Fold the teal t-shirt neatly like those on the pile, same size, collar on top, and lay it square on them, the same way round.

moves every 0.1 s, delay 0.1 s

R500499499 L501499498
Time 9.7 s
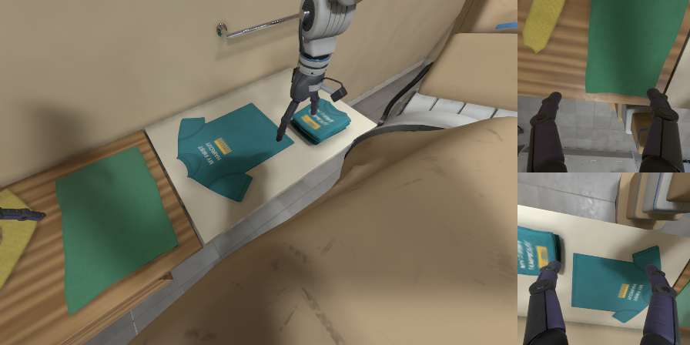C559 R526585343500600500428500431126t500426646i500574647e574488333 L373585263500600500572500569126t500575646i500426647e386505212 E456559

B500496499
L500499499 B501487496
R502499500 B503474492
B504462488
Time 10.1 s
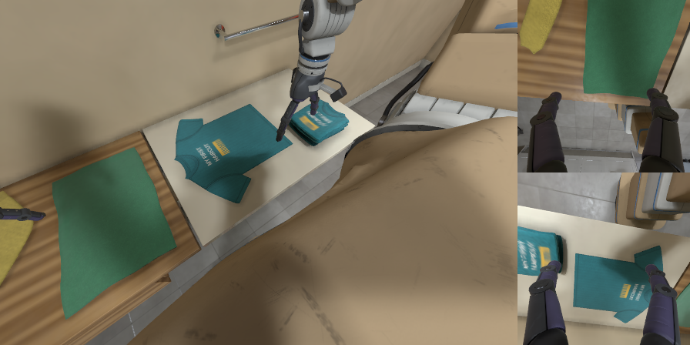C558 R526584343501600500428501431126t500426646i500574647e575488335 L374585264501600500572499569126t500575646i500426647e388505214 E456559

B505453484
B506445482
R501498498 B506439481
B506439480
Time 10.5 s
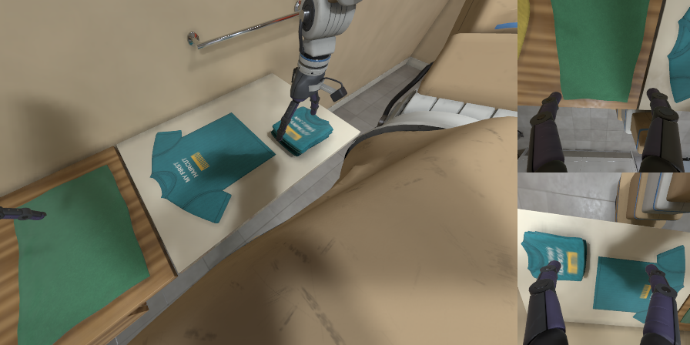C559 R526585343500600500428500431126t500426646i500574647e574488333 L373585263500600500572500569126t500575646i500426647e387505212 E456559

B506440480
B505445483
B504452485
B504463488
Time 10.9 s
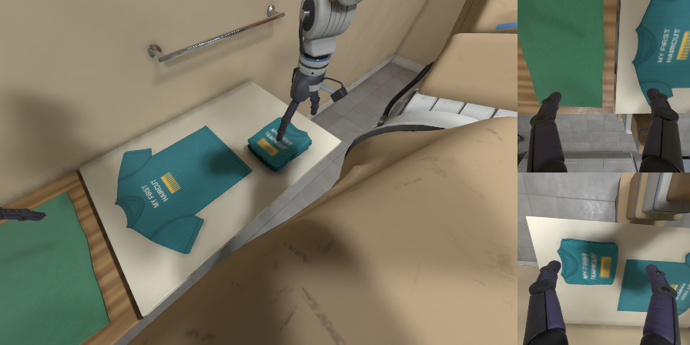C559 R526585342500600500428499431126t500426646i500574647e573488332 L373585263500600499572501569126t500575646i500426647e386505211 E456559

B503474492
B501488496
hold
hold
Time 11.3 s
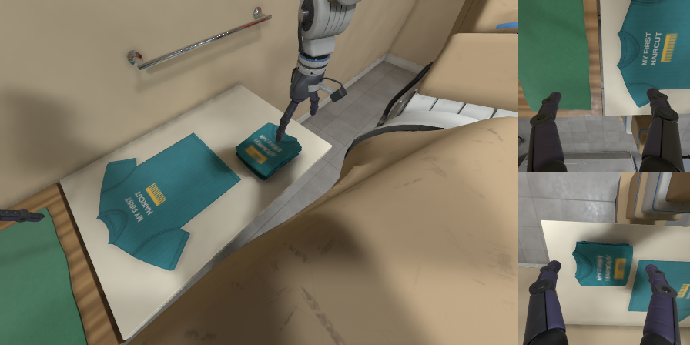C559 R525585342500600500428500431126t500426646i500574647e573487332 L373585262500600500572500569126t500575646i500426647e386505211 E456559

hold
hold
hold
hold
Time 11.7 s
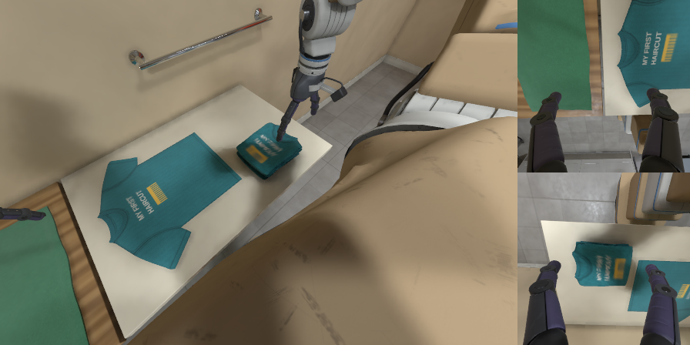C559 R526585343500600500428500431126t500426646i500574647e574488333 L373585263500600500572500569126t500575646i500426647e386505212 E456559

hold
E501500
E514499
E541498
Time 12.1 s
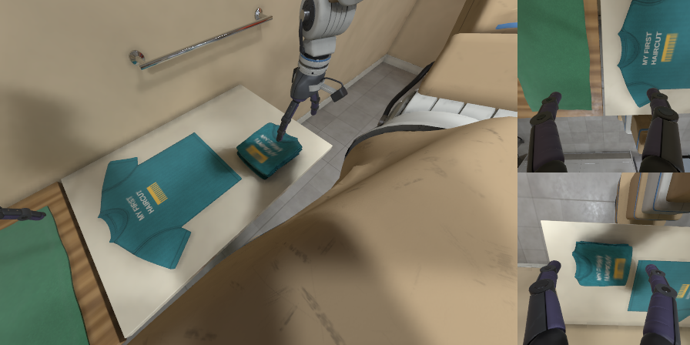C559 R527585342500600500427500432126t500426646i500574647e576488332 L374585265500600500573500568126t500575646i500426647e386505214 E457559

E574497
E600496
E610496
E601496
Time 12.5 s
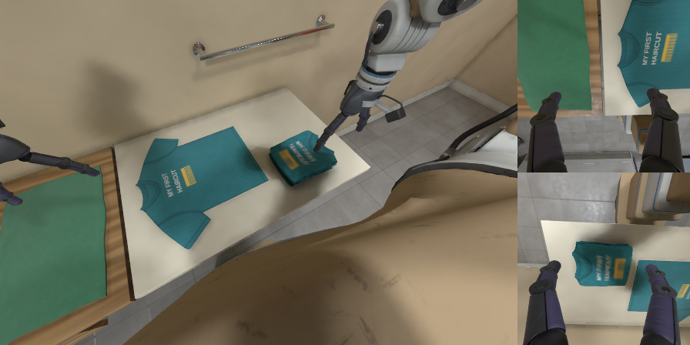C558 R565585325500600500407500463126t500426646i500574647e606488298 L394585308500600500593500537126t500575646i500426647e386505256 E478558

E573498
hold
hold
hold
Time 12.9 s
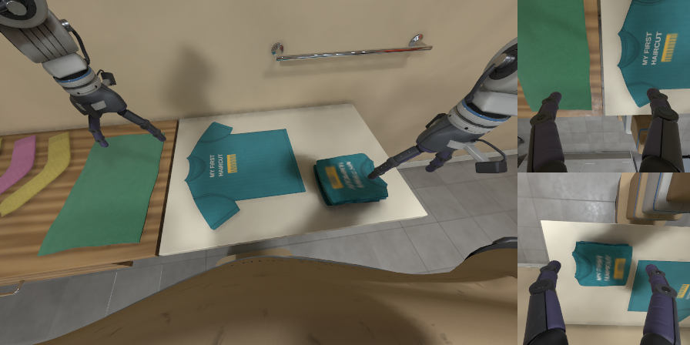C557 R585585306500600500401500487126t500426646i500574647e618488269 L415585332500600500599500513126t500575646i500426647e395505283 E493557

hold
hold
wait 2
Re503506504
Re510516507
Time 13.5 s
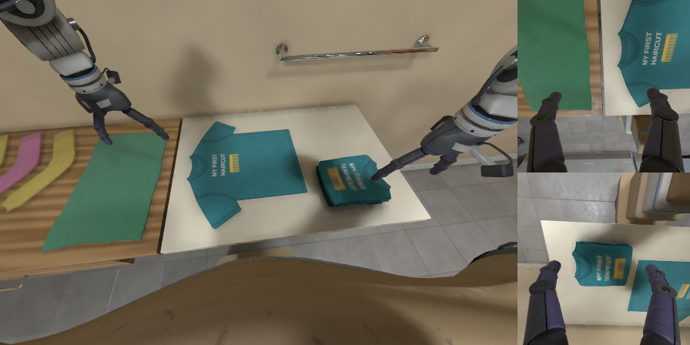C557 R585585305500600500401500487126t500426646i500574647e620489269 L416585332500600500599500513126t500575646i500426647e396506283 E493557

Re514522509
Re513524510
Re510523510
Re508522510
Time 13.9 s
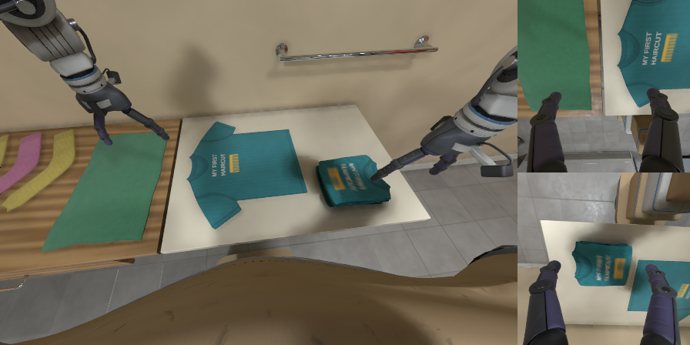C557 R585585305500600500401500487126t500426646i500574647e626500272 L416585332500600500599500513126t500575646i500426647e396506283 E493557

Re506521510
Rt500502500i500498500e505519510 Lt500498500i500503500
R506499502502502503500t500512500i500488500 L500499498500498500500t500488500i500512500
R515499507505506508500 L502500498500496500500t500488500i500512500
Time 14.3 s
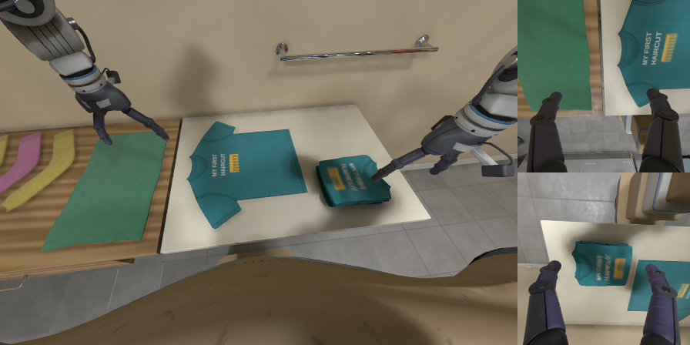C557 R587585306498600501401498489125t500429646i500570647e630509273 L416586332500600500599500514124t500571646i500430647e396506283 E493557

R518501508507507512500t500511500i500489500 L503500498500495500500t500489500i500511500e504498501
R515505507506505513500t500507499i500490499 L503500498500494500500t500493500i500511500e505497501
R508507506505503511500t500506500i500489500 L502500498500494500500t500494500i500511500
R501507504503501508500t500505500i500489500 L502501499500496500500t500495500i500511500
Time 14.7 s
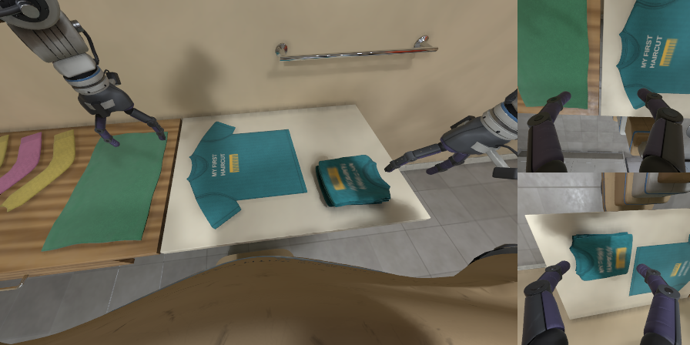C557 R592587310479597510402479496097t500442646i500555647e638523261 L417586332500600499597500522097t500558647i500445647e396505283 E493557

R500506503503500506500t500506500i500488500 L501501499500496500500t500494500i500511500
R499507503503500507500t500507500i500489500e503513492 L501500498501496500500t500493500i500511500e502498500
R492510504502497509500t500508500i500489500e501491489 L502500497501495500500t500492500i500511500e502497500
R486515505503495511500t500508500i500488500e500482490 L502501497500493500500t500492500i500511500
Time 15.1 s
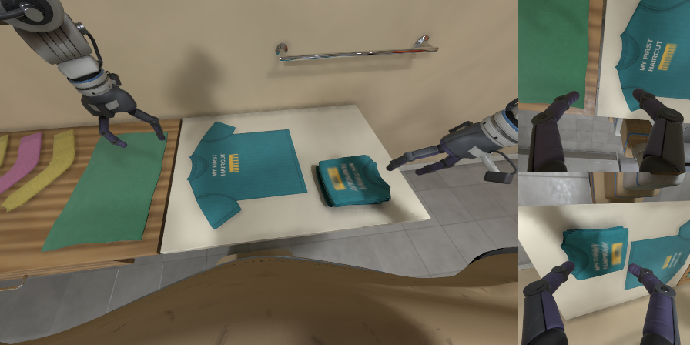C557 R590591312467594512405468493077t500450646i500543647e639527257 L418587332499600500596501529076t500550646i500457647e397504283 E493557

R483517504503494512500t500508500i500488500e501501496 L503503498500492499500t500492500i500512500
R479515506503492511500t500508500i500490500e501521507 L504503498500491500500t500492500i500511500
R476514506503490510500t500508500i500495500 L504503498500490500500t500492500i500505500e504499502
R475511505503490508500t500511500i500496500e497541517 L504504498500490500500t500489500i500504500e505496501
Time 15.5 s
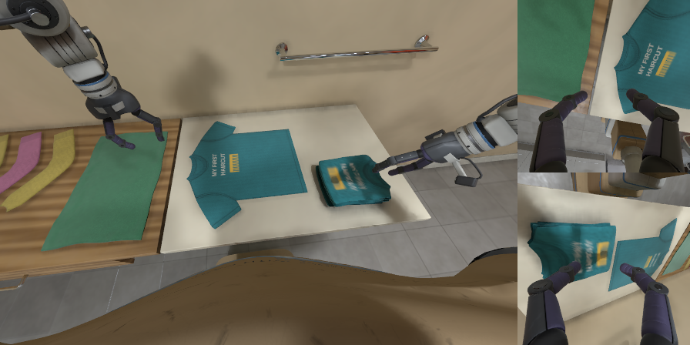C557 R581599315451587511414454480055t500459646i500531647e640533259 L420588332500600500591500542055t500541646i500469647e397505284 E493557

R472509505504489506500t500508500i500498500e493541520 L504504497500490500500t500492500e504500502
R471508505503489505500t500507499i500486497e490534522 L504505497500490500500t500493499i500514497e502503502
R471507504503488505500t500505500i500499500e489525523 L504506498501489500500t500495500i500501500
R472506504503487504500t500509498i500489497e488518524 L505506498500489500500t500497500
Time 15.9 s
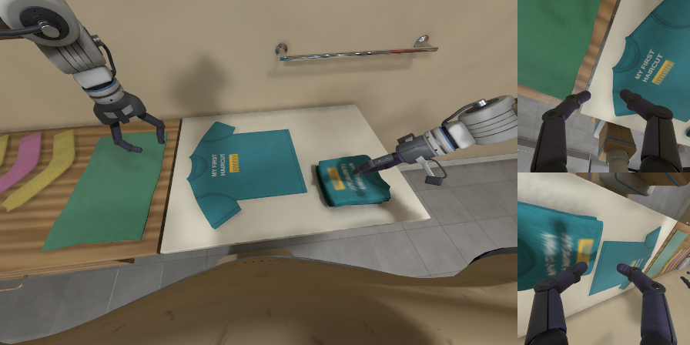C557 R569603318442581505423447464038t500469646i500523646e636547268 L422591331499600500583501556038t500531646i500477646e398505284 E493557

R472505503504487503500t500502500i500506501e487514525 L505506497500488499500i500494501
R471504503504486502500e485511527 L505507497500488499500
R471502502504485501500t500497501e484508527 L505507497500488500500
R472502502505485500500e482506529 L506509497500488500500
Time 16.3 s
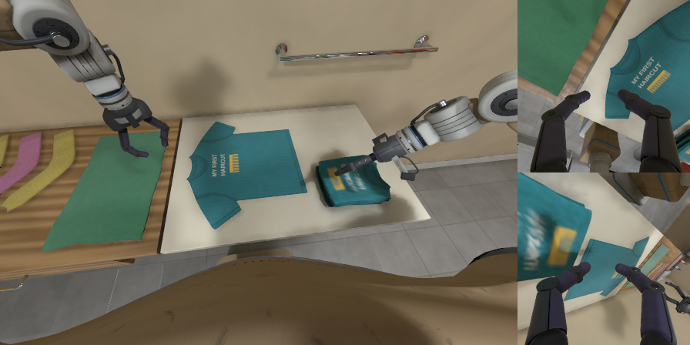C557 R557605320439579496435447445040t500471646i500528646e630552279 L425595330500600499571501570042t500530646i500471647e398508286 E493557

R474502502505486499500e483503525 L506509497501488500500
R476502501505486499500e481501527 L506509497501488500500
R479501501505486498500e481499525 L505509497500487500500
R481502501505486497500e481495524 L506509497500487500500
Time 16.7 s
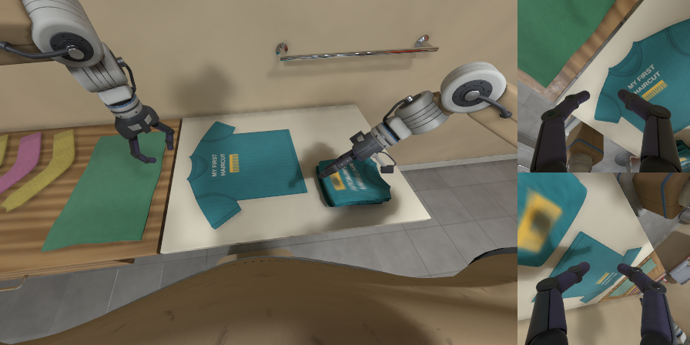C558 R546607320442581488448453428042t500471646i500529647e622552289 L428599330499600500557500582042t500530646i500471647e399511287 E493557

R482502501505486496500e480492524 L506510497500488500500
R484502502506486495500e479492523 L506510497500488499500
R486501502506486495500e480492520 L506510497500487499500
R487501502506486495500e480487520 L506510497501487500500
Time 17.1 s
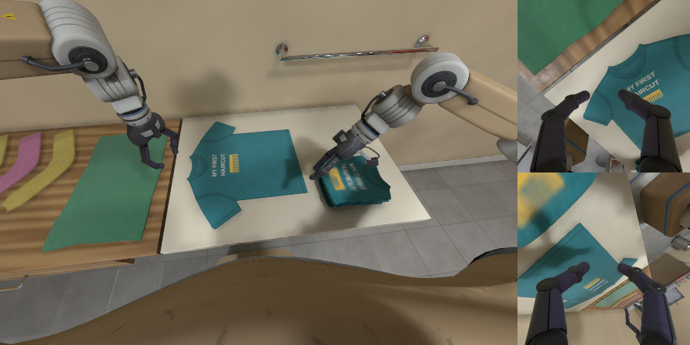C558 R540608321451585484463462415042t500471646i500529647e614549298 L431604329500600500540500592042t500530646i500471647e400515289 E493557

R489501503506487494500e480486518 L506511497500488500500
R491501503506487493500e479485517 L506511497500488500500
R494501504506487493500e479484516 L506511497500488500500
R496500505507488493500e480482515 L505510497501488500500
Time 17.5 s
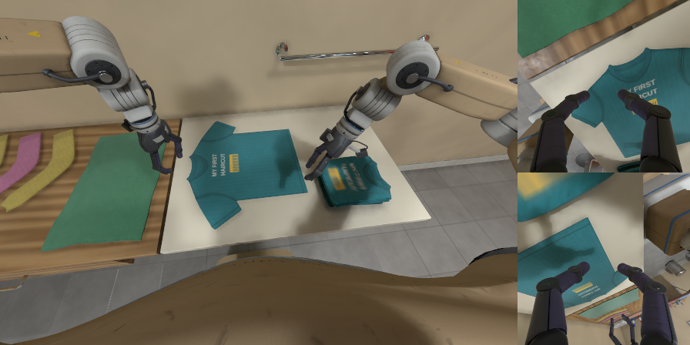C558 R536610323462591482478473406042t500471646i500529647e606542305 L434609328500600499522501598042t500530646i500471647e401519291 E493557

R497500506507489492500e479481514 L505510497501489500500
R497499507507489492500e478482513 L506511497500492500500
R499498508507489491500e477482511 L506511498500494500500
R502497509507489491500e478479508 L505512498500494500500
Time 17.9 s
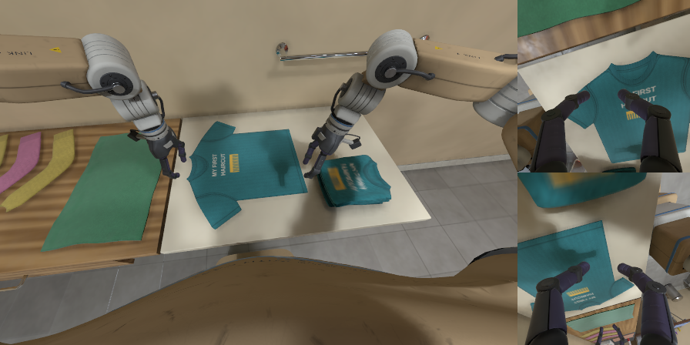C558 R536611327476596487492484402042t500471646i500529647e598535310 L436615328500600500509500600042t500530646i500471647e403523292 E493557

R503496510507489491500e480479508 L505513497500495500500
R504496510508490490500e478479506 L505513497500495500500
R505494511508490489500e477478505 L505512497501495500500
R506494512507491489500e476480504 L505512497501495500500
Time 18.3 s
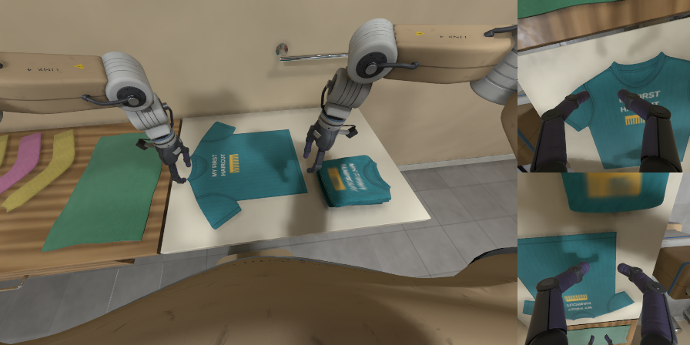C558 R538609332492600495507495400042t500471646i500529647e589524312 L439621327499600500501500600042t500530646i500471647e404527293 E493557

R503502510505494492500e480486503 L505512497500496500500
R499515507503497496500e482498504 L504512498500496500500
R496523505e484509505 L504511498500496500500
R495526504 L504510498501496500500
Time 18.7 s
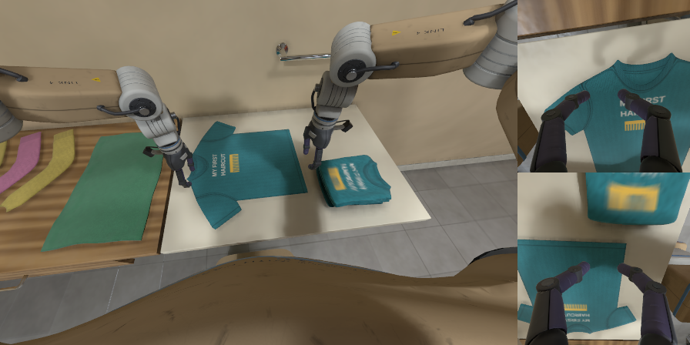C558 R539615337500600499512499401042t500471646i500529647e582523314 L441627327499600499494501600042t500530646i500471647e407532294 E493557

R495527503 L504510497501496500500
R495528503 L504510498500497499500
R497529501 L503509498500497499500
R499528500 L502508498500497500500
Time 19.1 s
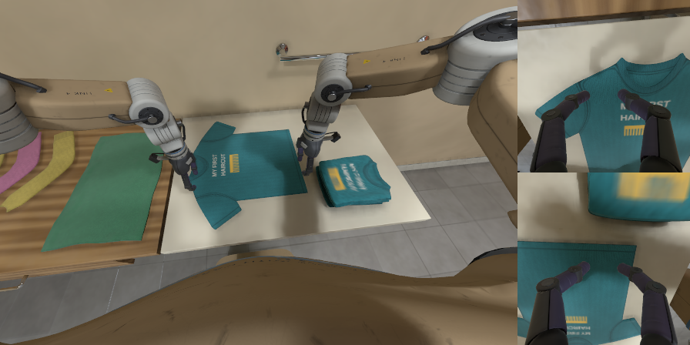C558 R537628338500600499512499401042t500471646i500529647e577531315 L442632326500600500489500599042t500530646i500471647e407535295 E493557

R500519499 L502504498
R500506499
R500500498501499500500
L500499499
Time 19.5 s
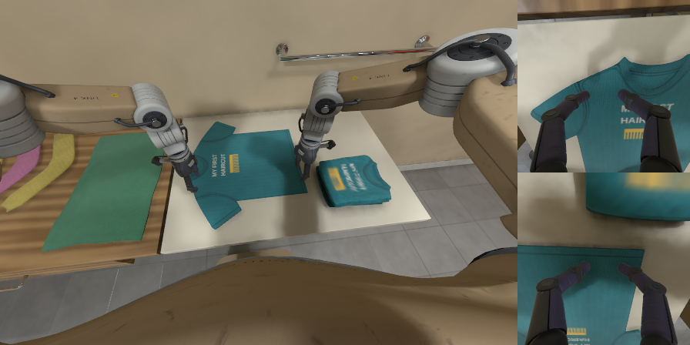C558 R536633339500600500513500401042t500471646i500529647e577535316 L443633326500600500488500599042t500530646i500471647e408536295 E493557

hold
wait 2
R500498498 L500498498
R501497498 L500497497
R501497498
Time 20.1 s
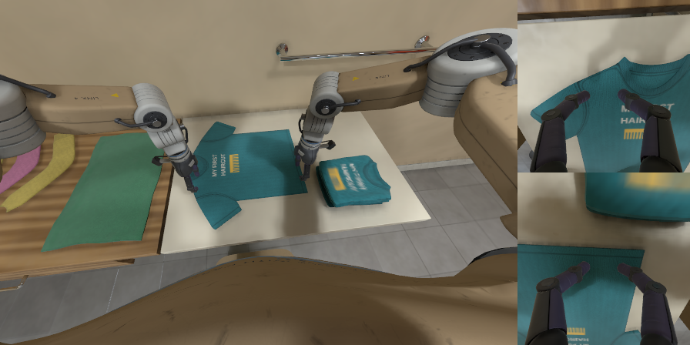C558 R537633338500600500513500401042t500471646i500529647e577535315 L443633326500600500488500599042t500530646i500471647e408536295 E493557

hold
hold
hold
R500500498 L501500499
R500503498 L501503498
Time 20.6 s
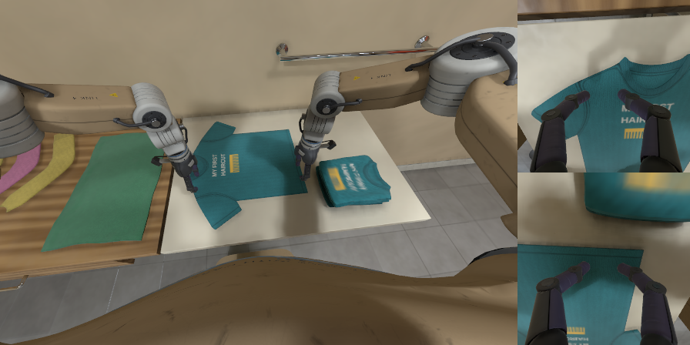C558 R537633338500600500513500401042t500471646i500529647e577535316 L443633326500600500488500599042t500530646i500471647e408536295 E493557

R500504498 L500504498
R500504498 L500504498
R500504499 L500504498
R500504499 L500505498
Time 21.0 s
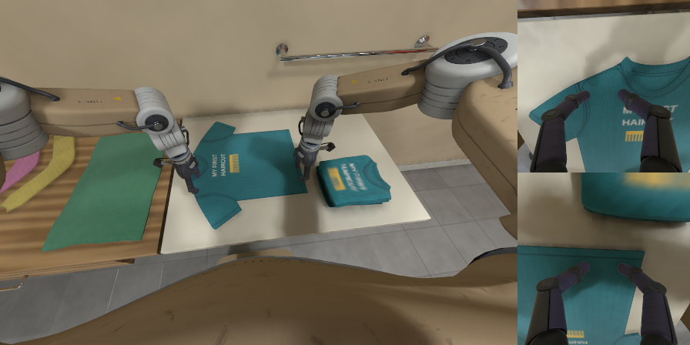C558 R537635338500600500513500401042t500471646i500529647e577536316 L443635326500600500488500599042t500530646i500471647e408538295 E493557

R500504498 L499505499
R500505498 L499504499
R500505499 L500504499
R500504499 L500504499
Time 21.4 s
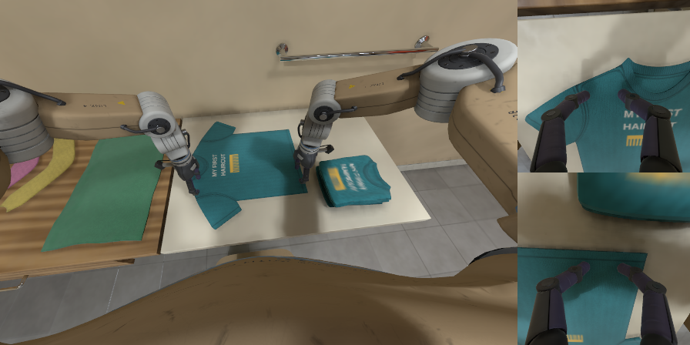C558 R537638338500600500513500401042t500471646i500529647e576538316 L443638326500600499488501599042t500530646i500471647e409540295 E493557

R500503499 L500504499
R500503499 L500503498
R500503499 L500503498
R500502498 L500503499
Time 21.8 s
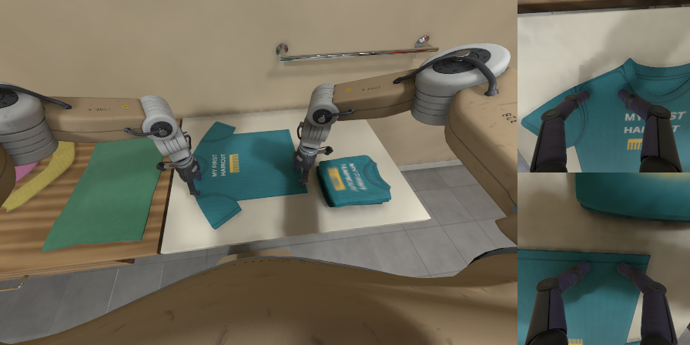C558 R537640338500600500513500401042t500471646i500529647e576540316 L443640326500600500488500599042t500530646i500471647e409541295 E493557

R500502498 L500502499
R500498499 L500498498
R500498499
L500499499
